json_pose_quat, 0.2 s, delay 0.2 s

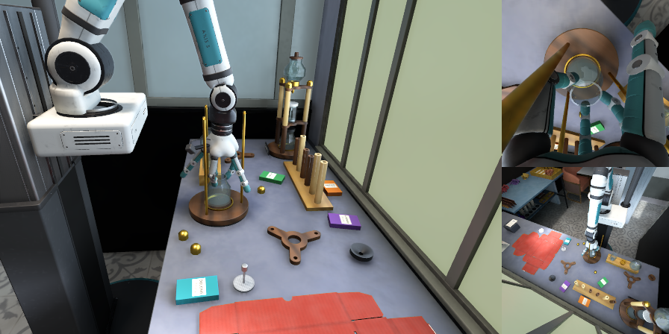R 375 12 117, -6 6 -100, 42 91 3, 46, tips 0 -30 146, 100 -33 140, 19 26 146, -19 26 146, -99 -32 140. Base. Camera 298 -767 531, 20 88 -43, 98 -20 4
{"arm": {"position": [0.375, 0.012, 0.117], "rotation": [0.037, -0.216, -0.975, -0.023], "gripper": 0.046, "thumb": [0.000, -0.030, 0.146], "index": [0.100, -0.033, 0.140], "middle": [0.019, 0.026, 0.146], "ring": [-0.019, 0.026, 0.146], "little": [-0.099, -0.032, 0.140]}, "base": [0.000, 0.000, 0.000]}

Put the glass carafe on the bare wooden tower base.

{"arm": {"position": [0.376, 0.011, 0.111], "rotation": [0.037, -0.216, -0.975, -0.029], "gripper": 0.032, "thumb": [0.000, -0.015, 0.139], "middle": [0.010, 0.015, 0.141], "ring": [-0.010, 0.014, 0.141], "little": [-0.100, -0.033, 0.141]}}
